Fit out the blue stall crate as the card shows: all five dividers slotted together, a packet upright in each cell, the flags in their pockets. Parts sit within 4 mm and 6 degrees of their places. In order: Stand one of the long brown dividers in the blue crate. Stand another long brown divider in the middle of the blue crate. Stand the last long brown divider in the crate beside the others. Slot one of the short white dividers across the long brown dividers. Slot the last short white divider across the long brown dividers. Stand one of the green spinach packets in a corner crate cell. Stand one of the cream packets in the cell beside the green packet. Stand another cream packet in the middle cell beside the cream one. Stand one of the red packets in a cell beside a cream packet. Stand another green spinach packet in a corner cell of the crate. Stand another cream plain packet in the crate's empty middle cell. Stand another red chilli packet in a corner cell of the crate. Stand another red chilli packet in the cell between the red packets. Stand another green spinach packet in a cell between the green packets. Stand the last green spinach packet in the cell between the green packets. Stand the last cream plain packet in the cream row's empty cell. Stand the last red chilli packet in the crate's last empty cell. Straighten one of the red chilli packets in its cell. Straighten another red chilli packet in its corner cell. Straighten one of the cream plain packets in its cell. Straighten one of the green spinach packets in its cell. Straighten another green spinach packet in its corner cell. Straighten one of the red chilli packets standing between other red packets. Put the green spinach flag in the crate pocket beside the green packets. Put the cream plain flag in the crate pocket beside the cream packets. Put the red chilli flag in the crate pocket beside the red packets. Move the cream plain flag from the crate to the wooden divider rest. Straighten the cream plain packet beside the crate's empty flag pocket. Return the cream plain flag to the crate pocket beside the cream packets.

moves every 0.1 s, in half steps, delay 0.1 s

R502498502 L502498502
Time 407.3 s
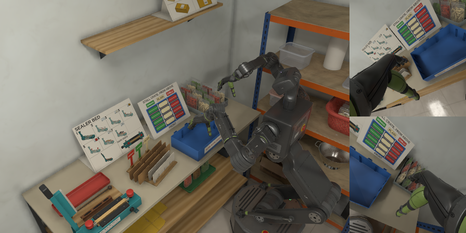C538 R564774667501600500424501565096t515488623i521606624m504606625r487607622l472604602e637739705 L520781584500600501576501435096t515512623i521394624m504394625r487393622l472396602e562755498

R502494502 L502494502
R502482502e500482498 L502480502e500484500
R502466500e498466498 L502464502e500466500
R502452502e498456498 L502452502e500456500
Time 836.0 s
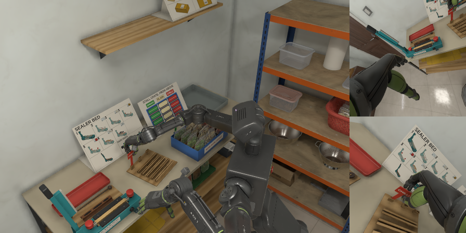C538 R420809568486599508416484552021t515529624i524565626m506564625r490540566l479539560e516756587 L469758433500600501594501465096t515512623i521394624m504394625r487393622l472396602e536733366

Rt500504500i500494500m500495500
Rt500506500i500494500m500494500
Ri500494500m500494500
Rt499505500i500494500m500494500
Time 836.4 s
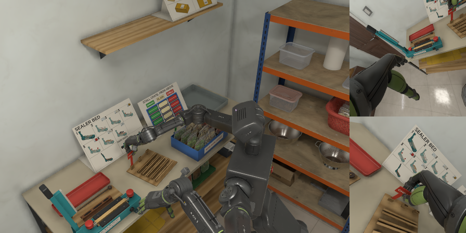C538 R420809568486599508416484552008t516535625i524557626m506557626r490540566l479539560e516756587 L469758433500600501594501465096t515512623i521394624m504394625r487393622l472396602e536733366

Rt499505500i500494500m500494500
Rt500505500
Rt501507498i499495498m500496498
Rt503522490i496488494m499490493r500501498l500501498
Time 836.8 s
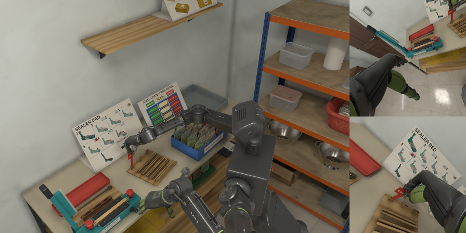C538 R420809568486599508416484552000t515538625i525553626m506553627r490540566l479539560e516756587 L469758433500600501594501465096t515512623i521394624m504394625r487393622l472396602e536733366

Rt505535481i495482491m499483489r500500497l500500497
Rt506538478i494480490m499482488r500500497l501500497
Ri496479490r500500497l501500497
Rr500498495
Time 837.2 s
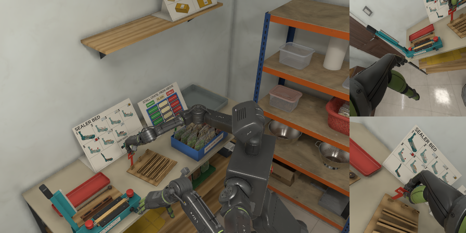C538 R420809568486599508416484552000t515540624i523552626m505552625r490540563l479539557e516756587 L469758433500600501594501465096t515512623i521394624m504394625r487393622l472396602e536733366

Rm499481488
Ri495479489
hold
hold
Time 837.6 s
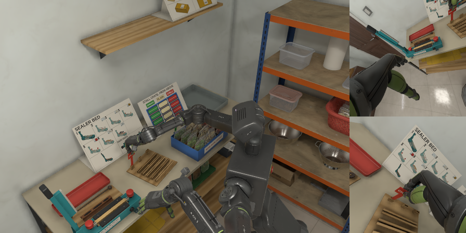C538 R420809568486599508416484552000t515540624i523552626m506552625r490538559l479539555e516756587 L469758433500600501594501465096t515512623i521394624m504394625r487393622l472396602e536733366

hold
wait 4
R504472499
R505448503
R515430515
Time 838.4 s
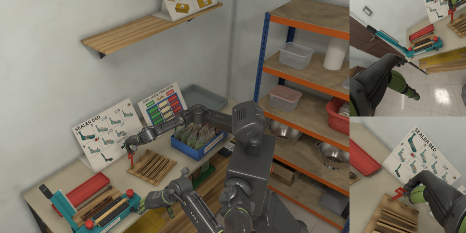C538 R420807568486599508416484552000t515540624i524552626m506552625r490538559l479539555e516756588 L469758433500600501594501465096t515512623i521394624m504394625r487393622l472396602e536733366

R528426529
R547436549498502498500e541460549
R563450567498504498500
R569454574500504498500
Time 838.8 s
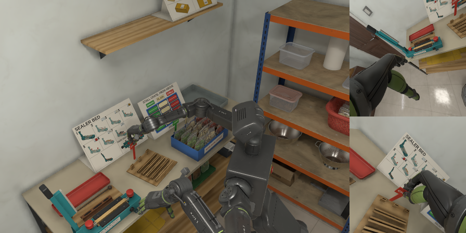C538 R426793574486599508416484552000t515540624i524552626m506552625r490538559l479539555e522748595 L469758433500600501594501465096t515512623i521394624m504394625r487393622l472396602e536733366

R566454572500504498500
R566454572
R568454572500502498500
R568454572500504498500e568484543
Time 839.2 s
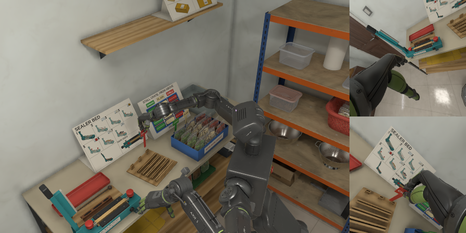C538 R440783590487599508418484555000t515540624i524552626m506552625r490538559l479539555e536744608 L469758433500600501594501465096t515512623i521394624m504394625r487393622l472396602e536734366

R568456572500504498500e571482538
R566454572
R566456572500502498500
R568454572498504498500
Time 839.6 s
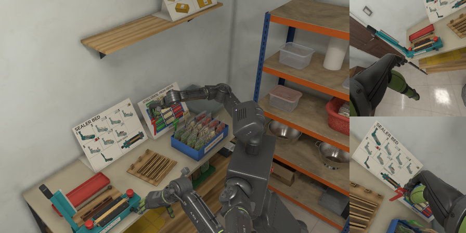C538 R455773605487599508419485556000t515540624i524552626m506552625r490538559l479539555e552741616 L469758433500600501594501465096t515512623i521394624m504394625r487393622l472396602e536733366

R568454572498504498500
R568456572500504498500
R566458572e562496514
R569472575500504498500e562502512
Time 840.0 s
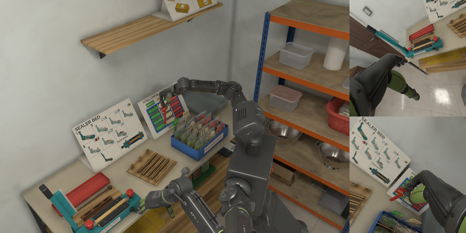C538 R470763621488599508420486559000t515540624i524552626m506552625r490538559l479539555e567741621 L469758433500600501594501465096t515512623i521394624m504394625r487393622l472396602e536733366

R571486577e568512510
R573496577500504498500
R574498579
R574498579500504500500
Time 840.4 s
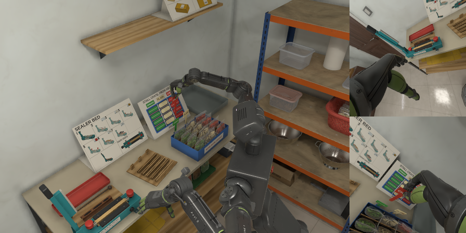C538 R485760638489599508422487561000t515540624i524552626m506552625r490538559l479539555e581743623 L469758433500600501594501465096t515512623i521394624m504394625r487393622l472396602e536733366

R571500577500504500500
R569510574500504498500
R563526568
R555552558500502498500
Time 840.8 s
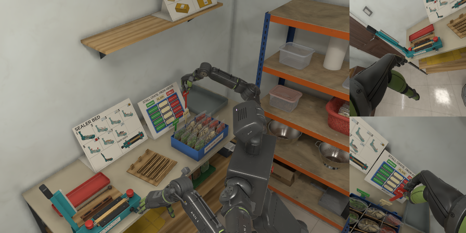C538 R501761655490599508423487563000t515540624i524552626m506552625r490538559l479539555e593748623 L469758433500600501594501465096t515512623i521394624m504394625r487393622l472396602e536733366

R545574550500502500500
R539578541500502500500
R534570536
R527556529502502500500
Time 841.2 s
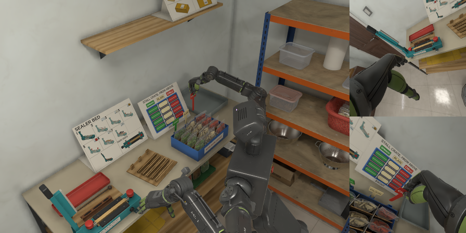C538 R512775666491599507424488564000t515540624i524552626m506552625r490538559l479539555e603753622 L469758433500600501594501465096t515512623i521394624m504394625r487393622l472396602e536733366

R521544520
R510524510
hold
hold
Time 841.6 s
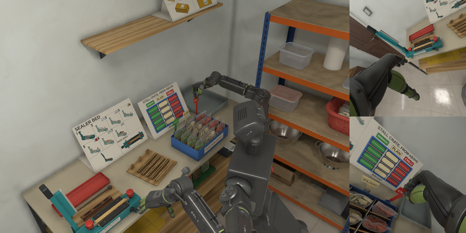C538 R517785671491599508425488565000t515540624i524552626m506552625r490538559l479539555e607755620 L469758433499600501594501465096t515512623i521394624m504394625r487393622l472396602e536733366

hold
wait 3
R497498496
R495498497
hold
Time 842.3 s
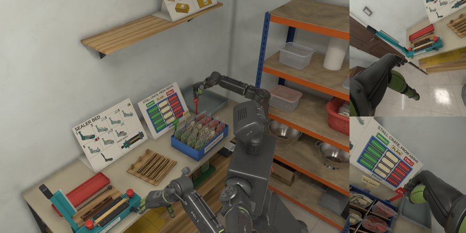C538 R516785671491599508425488565000t515540624i524552626m506552625r490538559l479539555e607755621 L469758433500600501594501465096t515512623i521394624m504394625r487393622l472396602e536733366

hold
hold
R502510498498498500500
R502522498496496501500
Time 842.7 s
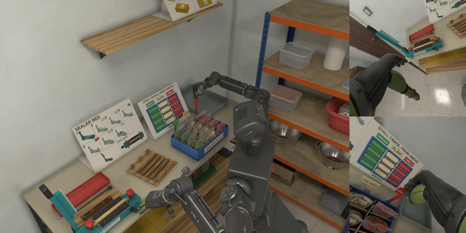C538 R516785671491599508425488564000t515540624i524552626m506552625r490538559l479539555e606755621 L469758433500600501594501465096t515512623i521394624m504394625r487393622l472396602e536733366

R500516500
R500504500500498500500
hold
hold
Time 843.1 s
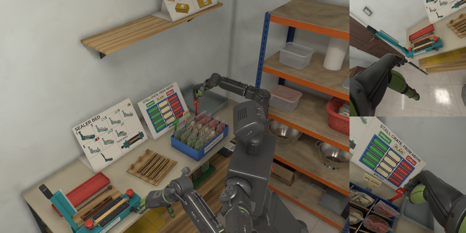C538 R516788671490599506423489563000t515540624i524552626m506552625r490538559l479539555e607755620 L469758433500600501594501465096t515512623i521394624m504394625r487393622l472396602e536733366

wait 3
R500498500
R500500500
R500506500
R500512500
R500510498
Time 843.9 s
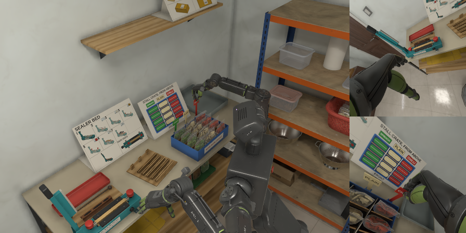C538 R516789671490599506423489563000t515540624i524552626m506552625r490538559l479539555e607755620 L469758433500600501594501465096t515512623i521394624m504394625r487393622l472396602e536733366

R500506498
hold
hold
hold
R500514500
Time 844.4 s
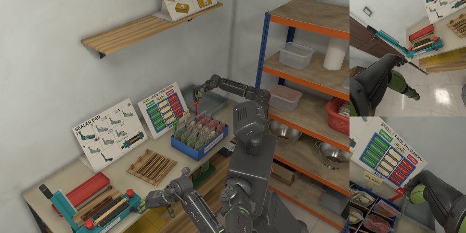C538 R516791671490599506423489563000t515540624i524552626m506552625r490538559l479539555e607755620 L469758433500600501594501465096t515512623i521394624m504394625r487393622l472396602e536733366

R500532500
R502534498
R500522498
R500510498
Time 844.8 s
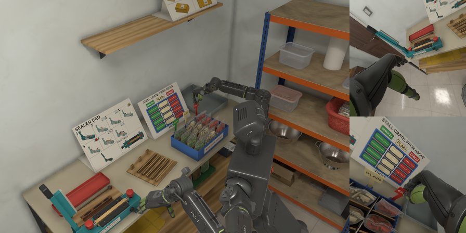C538 R516796671490599506423489563000t515540624i524552626m506552625r490538559l479539555e608756620 L469758433500600501594501465096t515512623i521394624m504394625r487393622l472396602e536733366

hold
hold
R500498500
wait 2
Rt505532483i495482491m499484490
Rt502514495i498492497m499493497
Rt500499500i500501500m500501500
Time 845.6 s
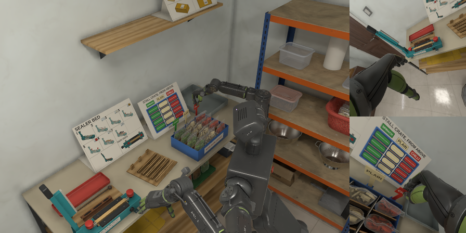C538 R516798671490599506423489563000t515540624i524552626m506552625r490538559l479539555e608756620 L469758433500600501594501465096t515512623i521394624m504394625r487393622l472396602e536733366

Rt500498500i500503500m501503500
Rt500496499i500506500m501505499
Rt500489499i499511499m500512499r500500502l500500502
Rt500490500i499511499m500510500r500501505l500500503
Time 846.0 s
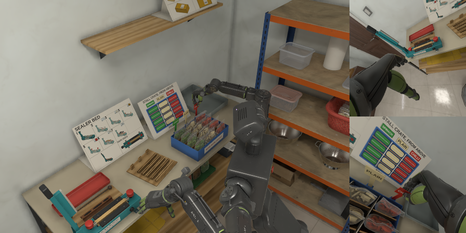C538 R517798671490599506423489563003t515537624i524555626m506555625r490538559l479539555e608756620 L469758433500600501594501465096t515512623i521394624m504394625r487393622l472396602e536733366

Rt500494501i500507500
Rt500499501l500500502
Rl500500502
R500496498r500501501
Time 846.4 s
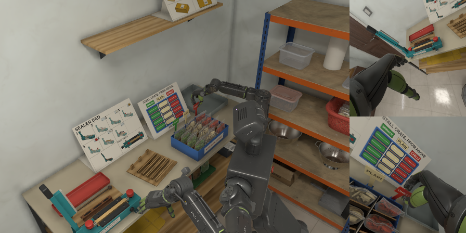C538 R516798671490599506423489563022t515528624i524565625m506565625r490539564l479539558e608756620 L469758433500600501594501465096t515512623i521394624m504394625r487393622l472396602e536733366

R500476498r500501501
R500448498r500501501
R498430498r500501501
R498424498
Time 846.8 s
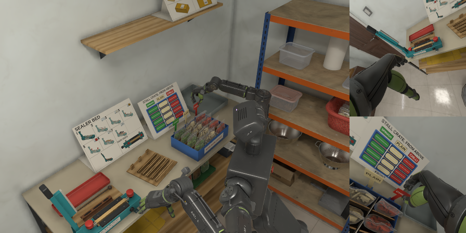C538 R517793671490599506423488563022t515529625i524565625m506565625r490540565l479539559e608755620 L469758433500600501594501465096t515512623i521394624m504394625r487393622l472396602e536733366

R500432498
R500444498
R500466500
hold
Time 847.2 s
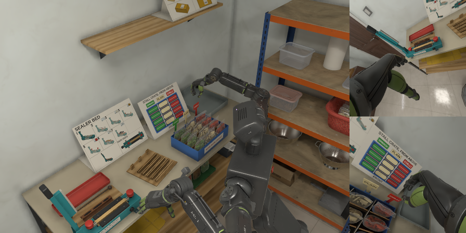C538 R516778671490599506423488563021t515529625i524565625m506565625r491540565l479539559e605754621 L469758433500600501594501465096t515512623i521394624m504394625r487393622l472396602e536733366

hold
hold
hold
R483500479
R466502456
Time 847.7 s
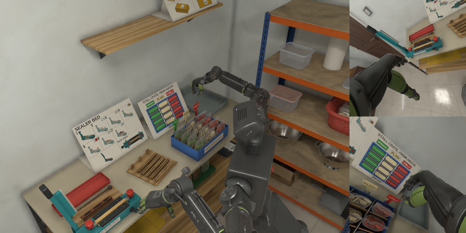C538 R516777671490599506423489563021t515529625i524565625m506565625r491540565l479539559e605754621 L469758433500600501594501465096t515512623i521394624m504394625r487393622l472396602e536733366

R452504438500502500500
R444506430
R439506425
R439506423
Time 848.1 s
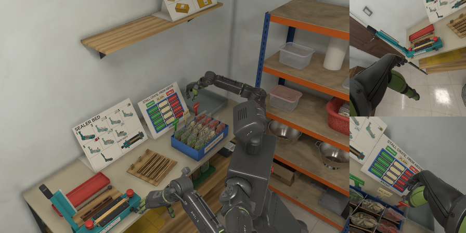C538 R505778657490599506424489564021t515529625i524565625m506565625r491540566l479539559e601753622 L469758433500600501594501465096t515512623i521394624m504394625r487393622l472396602e536733366

R441506424502502500500
R441506424
R441506424
R444510428e445486501
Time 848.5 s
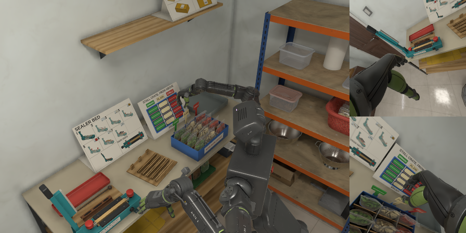C538 R492780641491599507424488564021t515529625i524565625m506565625r491540566l479539559e591753624 L469758433500600501594501465096t515512623i521394624m504394625r487393622l472396602e536733366

R455522440500502500500e457492501
R467534458
R483542477500500500500
R496538491
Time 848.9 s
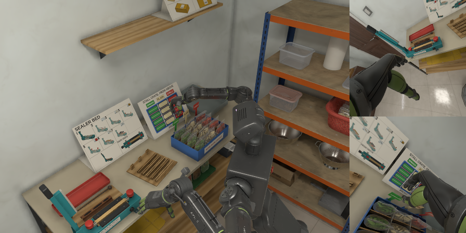C538 R483786629491599508425488565021t515529625i524565625m506565625r491540566l479539559e581752624 L469758433500600501594501465096t515512623i521394624m504394625r487393622l472396602e536734366

R502524500
hold
hold
hold
hold
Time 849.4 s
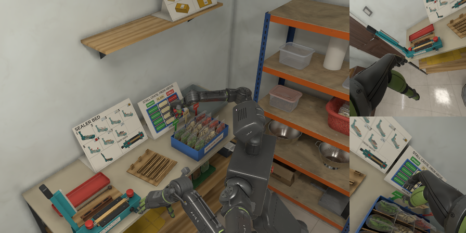C538 R483791629491599507425488565021t515529625i524565625m506565625r491540566l479539559e581753624 L469758433500600501594501465096t515512623i521394624m504394625r487393622l472396602e536734366

hold
hold
R502498502
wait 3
R504516501
